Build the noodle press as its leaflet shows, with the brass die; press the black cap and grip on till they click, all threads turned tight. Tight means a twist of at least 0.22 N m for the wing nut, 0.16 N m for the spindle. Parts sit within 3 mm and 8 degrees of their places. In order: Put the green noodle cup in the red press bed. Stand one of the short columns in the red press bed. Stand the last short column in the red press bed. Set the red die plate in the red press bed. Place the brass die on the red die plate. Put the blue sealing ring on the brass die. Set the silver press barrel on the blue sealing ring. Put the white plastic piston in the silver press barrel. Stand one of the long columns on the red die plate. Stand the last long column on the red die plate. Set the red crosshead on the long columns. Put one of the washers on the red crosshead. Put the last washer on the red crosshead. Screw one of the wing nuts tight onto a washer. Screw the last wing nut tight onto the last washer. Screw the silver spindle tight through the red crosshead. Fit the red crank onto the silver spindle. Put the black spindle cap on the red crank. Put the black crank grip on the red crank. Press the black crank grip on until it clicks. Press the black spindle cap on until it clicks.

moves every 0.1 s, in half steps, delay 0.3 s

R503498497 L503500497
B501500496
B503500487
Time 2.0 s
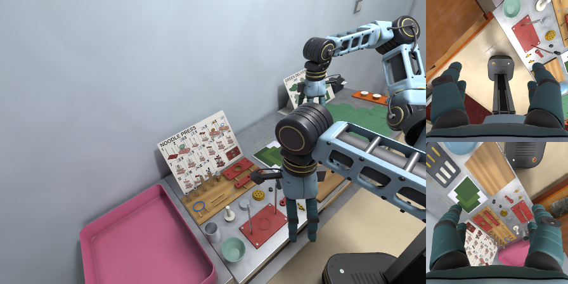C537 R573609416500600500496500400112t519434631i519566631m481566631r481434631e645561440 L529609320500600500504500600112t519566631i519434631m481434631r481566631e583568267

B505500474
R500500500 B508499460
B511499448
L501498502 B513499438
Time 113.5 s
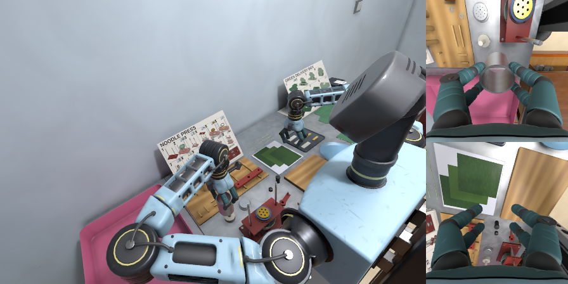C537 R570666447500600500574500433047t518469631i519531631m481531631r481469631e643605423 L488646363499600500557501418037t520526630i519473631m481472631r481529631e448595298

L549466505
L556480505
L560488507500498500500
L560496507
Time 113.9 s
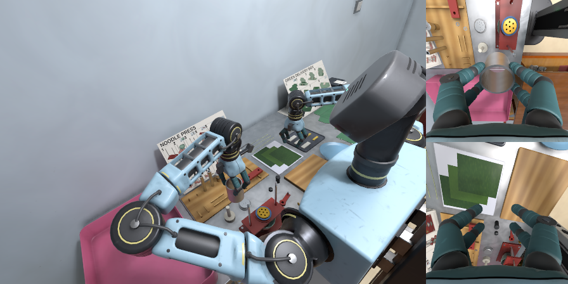C537 R570666447500600500574500433047t518469631i519531631m481531631r481469631e643605423 L497634364499600500557500418037t520526630i519473631m481472631r481529631e451588304

L552502506
L546510505
L542534503
L540562502e508512537
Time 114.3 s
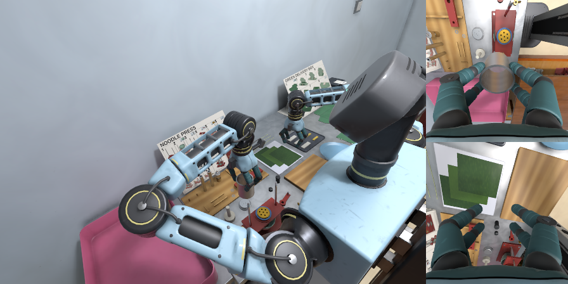C537 R570666447500600500574500433047t518469631i519531631m481531631r481469631e643605422 L507633366499600500558500419037t520526630i519473631m481472631r481529631e454585312

L538600504t499476491i501538481m501538482r501461482e506524541
L538626504e506536548
L534634502e509542551
L529624498
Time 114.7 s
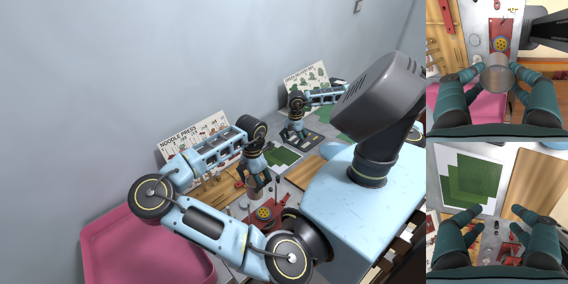C537 R570666447500600500574500433047t518469631i519531631m481531631r481469631e643605422 L514642367499600500558500419037t520526630i519473631m481472631r481529631e455586318

L518594497i501538481m501538482r501461482
L509564496i501538481m501538482r501461482
L502534496i501538481m501538482r501461482
Li501538481m501538482r501461482
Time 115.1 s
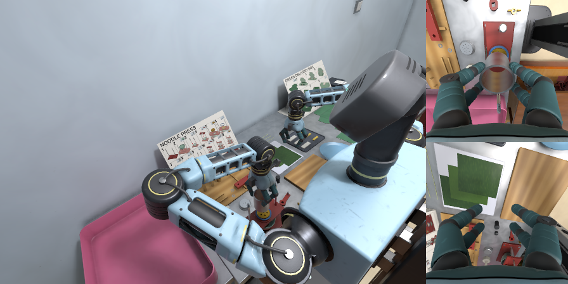C537 R570666447500600500574500433047t518469631i519531631m481531631r481469631e643605422 L519664368499600499558500419037t520526630i519473631m481472631r481529631e457593327

L499504498i501538481m501538482r501461482
Li501538481m501538482r501461482
L500500497i501538481m501538482r501461482
Li501538481m501538482r501461482
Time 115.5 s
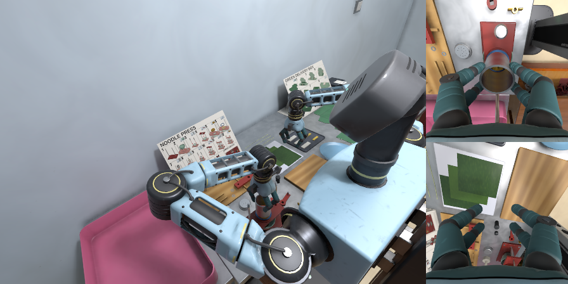C537 R570666447500600500574500433047t518469631i519531631m481531631r481469631e643605422 L519668367499600500558500419037t520526630i519473631m481472631r481529631e457595328

Li501538481m501538482r501461482
Li501538481m501538482r501461482
Li501538482m502538483r501461482
Li502538482m502538483r502461482
Li502538481m502538482r502461482
Li502538481m502538482r502461482
Li502538481m502538483r502461482
L498498497i502538481m502538483r502461482
Li502538481m502538483r502461482
Li502538481m502538483r502461482
Li502538481m502538483r502461482
L500496497t498476492i502538481m502538483r502461482
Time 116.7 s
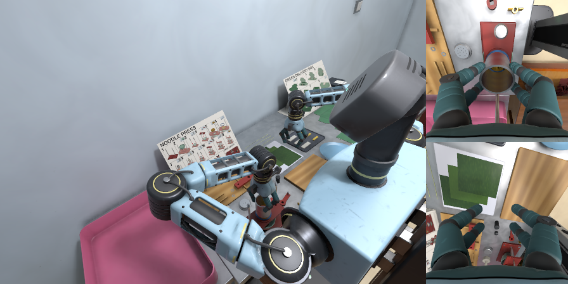C537 R570666447500600500574500433047t518469631i519531631m481531631r481469631e643605422 L519669367499600500558500419037t520526630i519473631m481472631r481529631e457595327

Li502538481m502538483r502461482
L500498497i502538481m502538483r502461482
L502500496500500503500i502538481m502539483r502461482
L502502496i502538482m502538483r502461482
L502502496i502538482m502538483r502461482
L502504499501500502500i502538481m502539483r502461482
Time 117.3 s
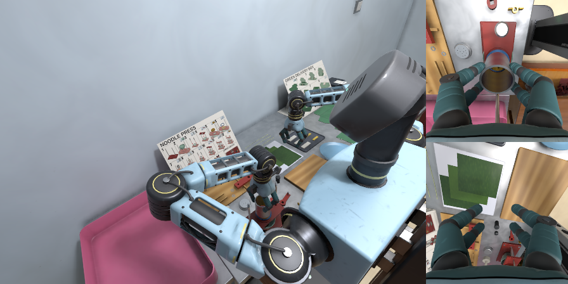C537 R570666447500600500574500433047t518469631i519531631m481531631r481469631e643605422 L519669367499600500558500419037t519527630i519474631m481472631r481529631e457595328

L500504497i502538481m502539483r502461482
L500504497i502538481m502539483r502461482
L500502497i502538481m502539483r502461482
L500504497i502538481m502539483r502461482
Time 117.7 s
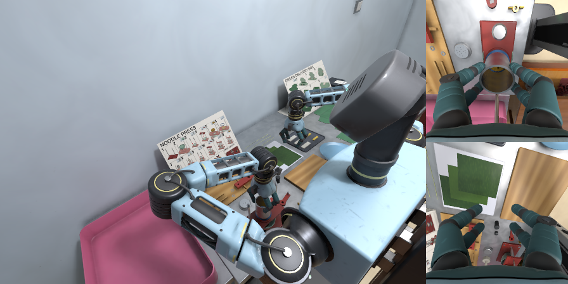C537 R570666447500600500574500433047t518469631i519531631m481531631r481469631e643605422 L519670367498600500558501419037t519527630i519474631m481472631r481529631e457595329

L500506497i502538481m502539483r502461482
L500506497i502538481m502539483r502461482
Li502538481m502539483r502461482
Li502538481m502539483r502461482
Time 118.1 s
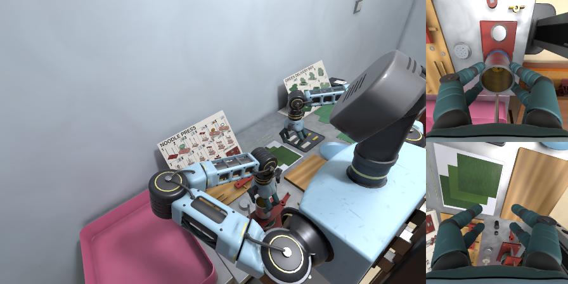C537 R570666447500600500574500433047t518469631i519531631m481531631r481469631e643605422 L519671367498600500558501419037t519527630i519474631m481472631r481529631e457596329

Li502538481m502539483r502461482
Li502538481m502539483r502461482
Li502538481m502539483r502461482
L500500497t499482495i502530488m502530489r502469489
Lt500494499i501511498m501511498r501489498
Lt500501500i500499500m500499500r500501500
Lt500503500i500497500m500497500r500503500
Lt500505500i500496500m500496500r500505500
Lt500509500i500491500m500492500r500509500
Lt500509500i500491500m500491500
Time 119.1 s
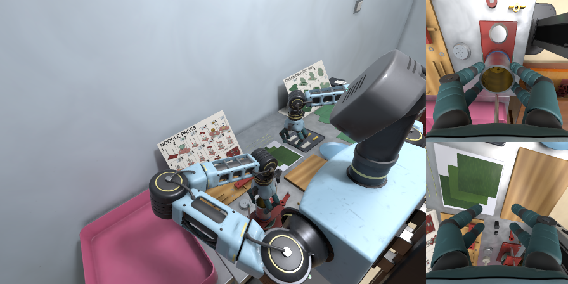C537 R570666447500600500574500433047t518469631i519531631m481531631r481469631e643605422 L519671367498600500558501419041t519528630i519471631m481470631r481530631e457596329

Lt500505500i500494500m500495500r500504500
Lm500499500
Lr500499500
hold
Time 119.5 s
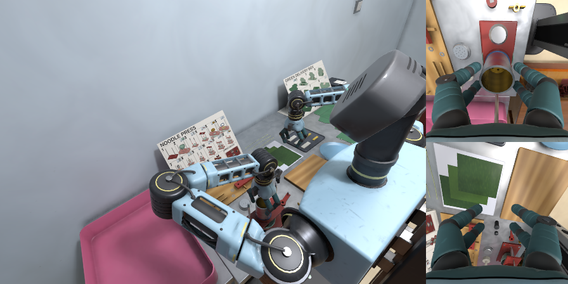C537 R570666447500600500574500433047t518469631i519531631m481531631r481469631e643605422 L519671367498600500558501419058t519538631i519463631m481462631r481538631e457596329

hold
L498496497
L499476496
L498450497t500494501i500506500m500506500r500494500
L494422499500502500500t500488501i500512500m500512500r500488500
L482404503500506500500t500488500i500512500m500512500r500488500
L459396509500512500500t500498500i500502500m500502500r500498500
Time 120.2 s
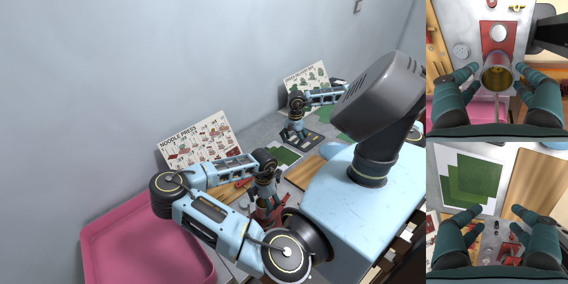C537 R570666447500600500574500433047t518469631i519531631m481531631r481469631e643605422 L519670367498600500558501419059t519538631i519462631m481462631r481538631e457595328

L438400515500518500500t500489497i500516496m500516496r500484496
L433422514499520498500t500496500i500505500m500505500r500495500e483482448
L439446512499518498500t500487496i500519494m500520494r500481494
L450474510500516500500t500501501i500499501m500499501r500501501
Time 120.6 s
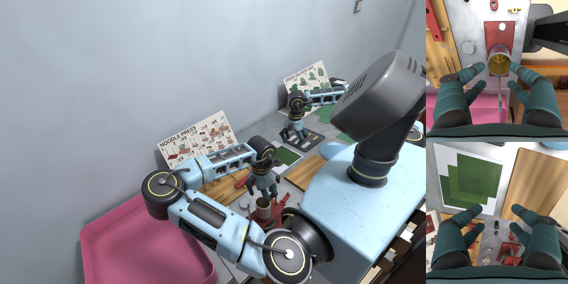C537 R570666447500600500574500433047t518469631i519531631m481531631r481469631e643605422 L515654368498600500555502416039t519528631i519472631m481472631r481528631e455590321

L454496510500514500500i500496501m500496501r500504501
L457518510500514500500i500492503r500508503
L452538509500514500500
L437566516500518500500
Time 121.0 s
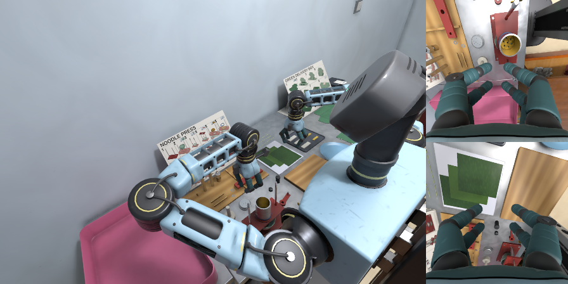C537 R570666447500600500574500433047t518469631i519531631m481531631r481469631e643605422 L505645371499600500546501411019t519519630i519484629m481484629r481516629e453589315

L419592519500524500500
L407614523500528500500
L403622521501530502500e485554481
L419618516501524502500e492546493
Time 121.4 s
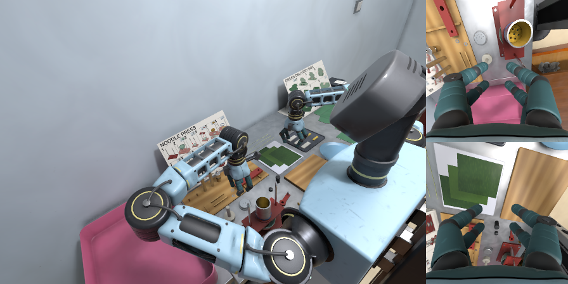C537 R570666447500600500574500433047t518469631i519531631m481531631r481469631e643605422 L497653373499600500537500407029t519523631i519478631m481478631r481522631e450595312

L440606511501518502500
L466582506
L484556502
L496530501503502500500
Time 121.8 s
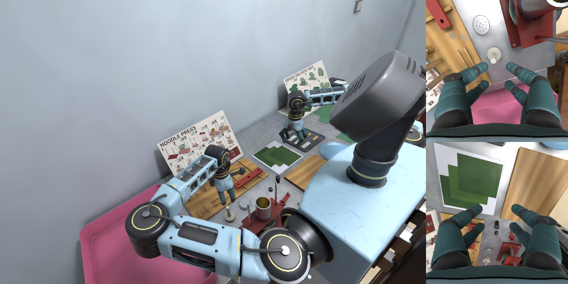C537 R570666447500600500574500433047t518469631i519531631m481531631r481469631e643605422 L482672377500600499523499403029t519523631i519477631m481477631r481523631e448604310

hold
L502504499
hold
hold
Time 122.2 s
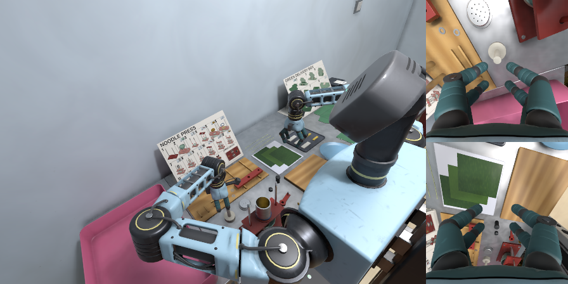C537 R570666447500600500574500433047t518469631i519531631m481531631r481469631e643605422 L479682378500600500520500402029t519523631i519477631m481477631r481523631e448607310

hold
L502516496
L503532498
L503540498
L502536499
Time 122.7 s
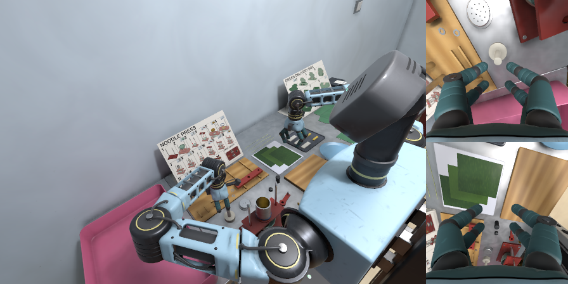C537 R570666447500600500574500433047t518469631i519531631m481531631r481469631e643605422 L479683378500600501519501402029t519523631i519477631m481477631r481523631e448607311

L500522497
L500512497
hold
Lt500496500i500505500m500504500r500495500
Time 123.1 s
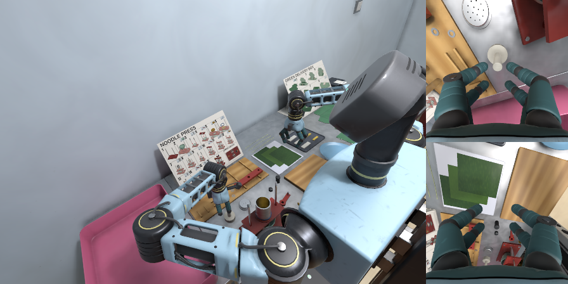C537 R570666447500600500574500433047t518469631i519531631m481531631r481469631e643605422 L479689378500600500519500402029t519523631i519477631m481477631r481523631e448610312

hold
Lt500495500i500505500r500495500
Lt500495500i500505500m500504500r500495500
Lt500496500i500505500m500504500r500495500
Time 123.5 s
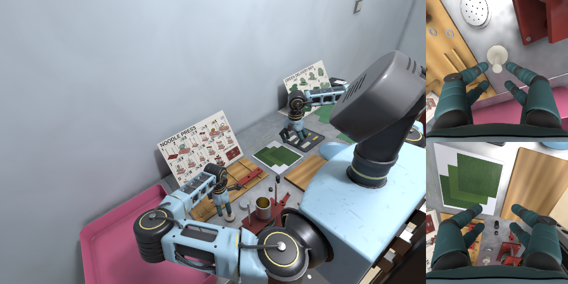C537 R570666447500600500574500433047t518469631i519531631m481531631r481469631e643605422 L479689378500600501519501402023t519520631i519480631m481480631r481520631e448610312

Lt500495500i500505500m500504500r500495500
Lt500495500i500505500m500504500r500495500
Lt500501500i500501500m500504501r500495500
Lm500504501r500495500
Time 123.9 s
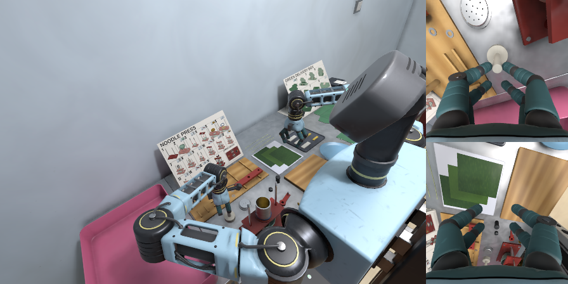C537 R570666447500600500574500433047t518469631i519531631m481531631r481469631e643605422 L479689378500600501519501402014t519515631i519485631m481484631r481514631e448610312

Lm500504500r500495500
Lm500506500r500495500
Li500500499m500506500r500495500
Lm500505500r500497500
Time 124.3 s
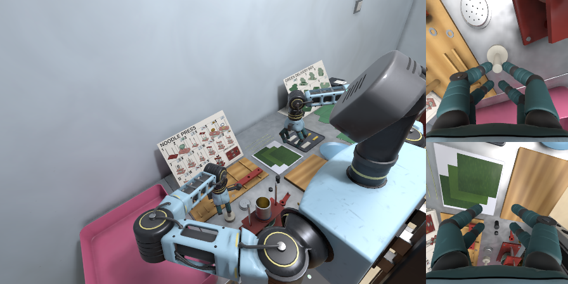C537 R570666447500600500574500433047t518469631i519531631m481531631r481469631e643605422 L479689378500600501519501402015t519516631i519485632m481488631r481509631e448610312

Lt500497499i500505498m500503498r500497498
Lt500492497i500513495m500510494r500489494
Lt500488495i500520492m500517490r500482490
Lt500487495i500520491m500518490r500481490
Lr500482490
hold
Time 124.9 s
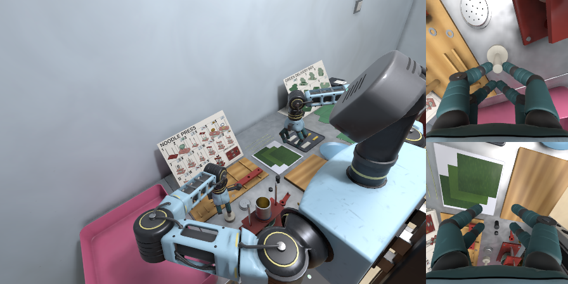C537 R570666447500600500574500433047t518469631i519531631m481531631r481469631e643605422 L479689378500600501519501402011t519515631i519487631m481493630r481505631e448610312

hold
L500488497
L500474497
L503450498500502500500
L510428497500506500500
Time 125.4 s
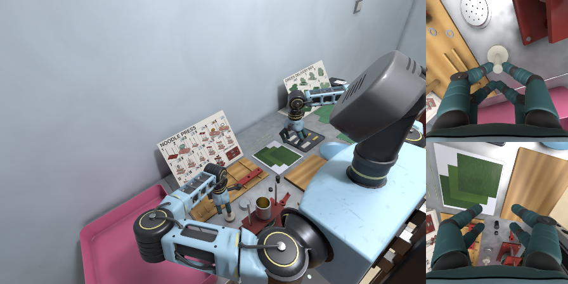C537 R570666447500600500574500433047t518469631i519531631m481531631r481469631e643605422 L479689378500600501519501402010t519514630i519488631m481493630r481504630e448610312

L530400493500516500500
L550380487500528500500e504448499
L571366481500538500500
L581360478498544501500
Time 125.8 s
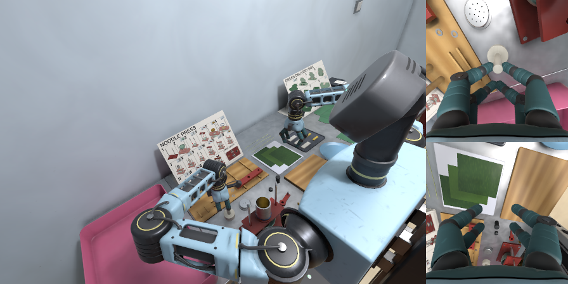C537 R570666447500600500574500433047t518469631i519531631m481531631r481469631e643605422 L480681378500600501518501402010t519514630i519488631m481493630r481504630e448606310

L590362476498548501500
L596370474497554500500
L603396474499558498500e528448539
L605428473499558498500
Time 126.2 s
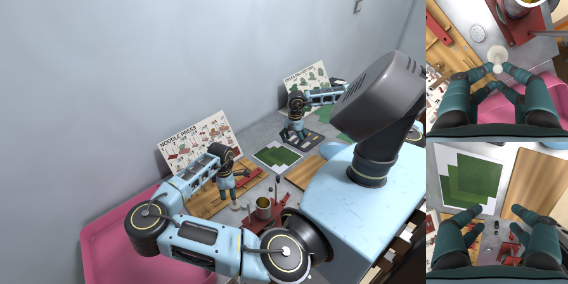C537 R570666447500600500574500433047t518469631i519531631m481531631r481469631e643605422 L491659375499600501497501400010t519514630i519488631m481493630r481504630e450596311

L592468475500550500500
L573500480499538498500
L543524487499524498500
L521532491
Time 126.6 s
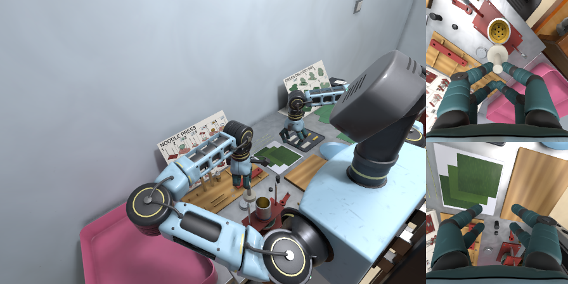C537 R570666447500600500574500433047t518469631i519531631m481531631r481469631e643605422 L508642371499600501465501406010t519514630i519488631m481493630r481504630e454589318

L506526495
L502516496
hold
L500502497
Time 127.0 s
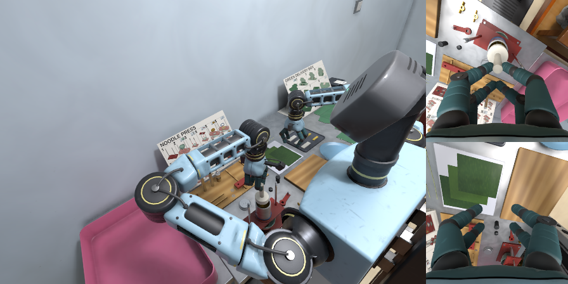C537 R570666447500600500574500433047t518469631i519531631m481531631r481469631e643605422 L515646370499600501453500412010t519514630i519488631m481493630r481504630e455590322

hold
hold
L500502497
L502506496
L502508496
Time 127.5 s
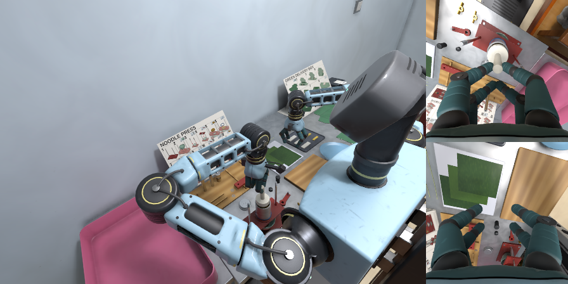C537 R570666447500600500574500433047t518469631i519531631m481531631r481469631e643605422 L515647370500600501453501412010t519514630i519488631m481493630r481504630e455591322

L500506497
L500504497
L500504497
L500504497
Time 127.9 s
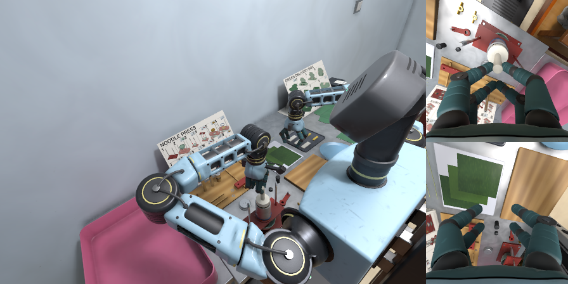C537 R570666447500600500574500433047t518469631i519531631m481531631r481469631e643605422 L515648369500600501453501412010t519514630i519488631m481493630r481504630e455591322

L500506497
hold
L500504497
L500504497
